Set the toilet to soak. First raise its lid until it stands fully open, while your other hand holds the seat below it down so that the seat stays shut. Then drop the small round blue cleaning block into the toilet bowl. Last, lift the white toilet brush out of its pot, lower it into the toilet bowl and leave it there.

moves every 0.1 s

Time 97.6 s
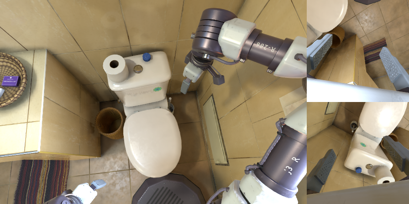C572 R532657320500600500438500422104e573567278 L445663220500600500438500422104e411566175

R500499498 L500499498
R500500498 L500500498
R500502498e498504501 L500503499e501504502
R501505499e498507501 L500507499e501508502
R501509499e498511501 L500510499e500511501
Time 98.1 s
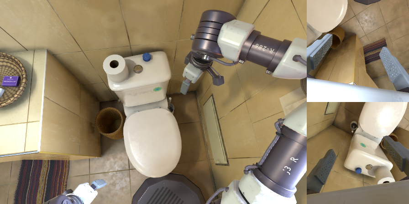C572 R532658320500600500438500422104e573568278 L445664220500600500438500422104e411567176

R500512499e498514501 L500512498e500514501
R500516498e498517501 L501516498e500518501
R500519498e498520501 L501519498e500521501
R500522498e498523502 L500522499e500523502
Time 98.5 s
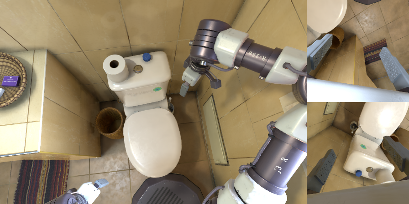C572 R532664320500600500438500422104e573575278 L445670220500600500438500422104e411574176

R500524499e499525503 L500525499e500525503
R501526499e499525503 L500527499e499526504
R501523499e499523502 L500524498e500524502
R500521498e498522501 L500522498e500523501
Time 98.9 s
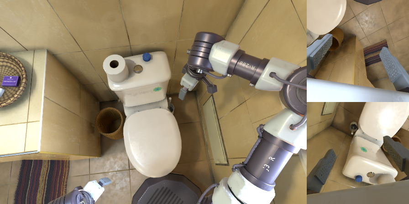C572 R532676320500600500438500422104e573585278 L445682220500600500438500422104e411584176

R500519498e498522501 L500520499e501522501
R500520498e498522501 L501520499e501523501
R500521499e498522501 L501520499e501522501
R500522499e498522501 L500522499e500523501
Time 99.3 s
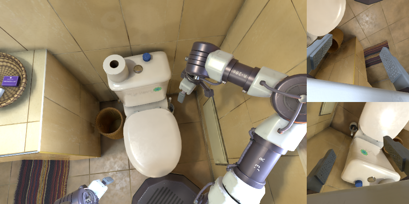C572 R532685320500600500438500422104e573594278 L445691220500600500438500422104e411593176

R501522498e499523501 L500523498e500523501
R501520498e499522501 L500521498e500523501
R500520499e498522502 L500520499e500522501
R500520499e498522502 L500520499e500522501
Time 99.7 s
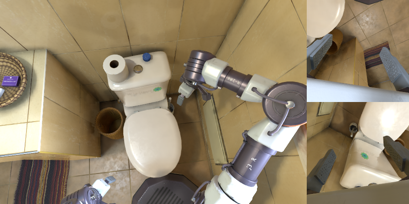C572 R532694320500600500438500422104e573603278 L445700220500600500438500422104e411602176

R500520498e498522501 L500521499e501522501
R500521499e498522501 L500522499e500523501
R500521499e498522501 L501522499e500523501
R500520499e498522501 L501521498e500522501
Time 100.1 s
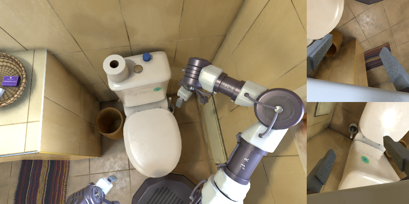C572 R532703320500600500438500422104e573612278 L445709220500600500438500422104e411612176

R500519498e499521501 L500519499e501521501
R501519498e499521501 L500519499e500521501
R501520499e499521501 L500520499e500521501
R500520499e498521501 L500520498e500522501
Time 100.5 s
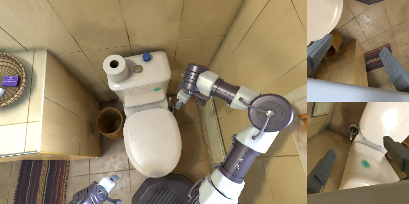C572 R532712320500600500438500422104e573621278 L445718220500600500438500422104e411620176

R500521499e498522501 L500522499e500523501
R500520499e498522501 L500521499e500523501
R500521499e499523501 L500522499e500523501
R500520498e499522501 L501521499e500522501
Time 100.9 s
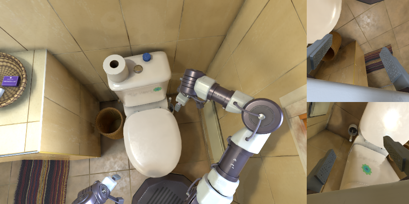C572 R532720320500600500438500422104e573630278 L445726220500600500438500422104e411629176

R500521498e499522501 L501521499e500522501
R500520499e498521501 L500520499e501521501
R501520499e498522501 L500521499e500522501
R501520499e499522501 L500520499e500522501
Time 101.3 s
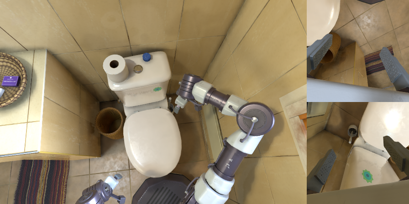C572 R532730320500600500438500422104e573639278 L445736220500600500438500422104e411638176

R500520499e499522501 L500520499e500522501
R500519499e498521501 L500520499e500521500
R500520499e498522501 L500521499e500522501
R500521499e499522501 L500521498e500522501
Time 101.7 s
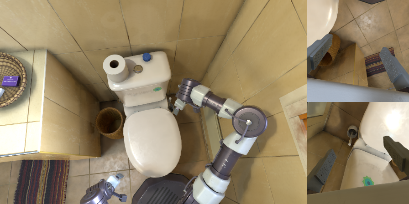C572 R532739320500600500438500422104e573648278 L445745220500600500438500422104e411647176

R500520499e499521501 L500520499e500522501
R500520498e499521501 L500520499e500522501
R500520499e499521501 L501521499e500522501
R500520499e499521501 L501521499e501522501
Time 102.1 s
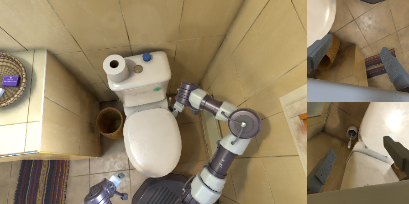C572 R532748319500600500438500422104e573657278 L445753220500600500438500422104e411656176

R501518499e498521500 L500519499e501521500
R500516499e498520499 L500516499e501519498
R500513499e498517499 L500513499e501517498
R500510499e498513500 L500511499e501513500
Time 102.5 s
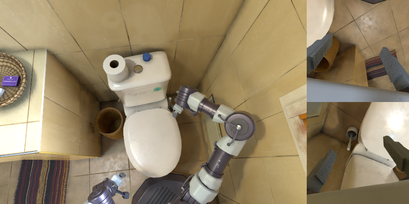C572 R532754320500600500438500422104e573665278 L445760220500600500438500422104e411664175

R501506499e499508501 L500507499e500508501
R500503499
R500501499 L500501499
hold
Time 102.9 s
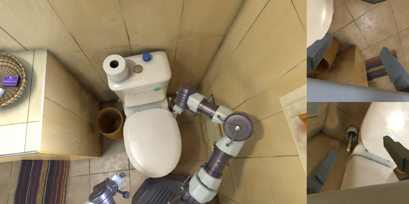C572 R532757319500600500438500422104e573667278 L445762220500600500438500422104e411666175

hold
hold
R500502499e499504501 L500503499e500504501
R500508499e499510501 L500509499e500510501
R500514499e499516501 L500515499e500516501
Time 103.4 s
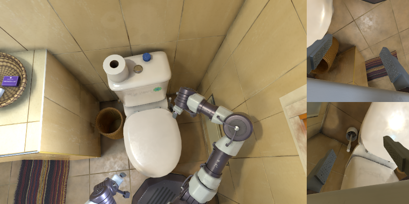C572 R532758319500600500438500422104e573668278 L445764220500600500438500422104e411667176

R500515499e499516500 L501515499e500517501
R500509499e499511500 L501510499e501511501
L500503499
hold
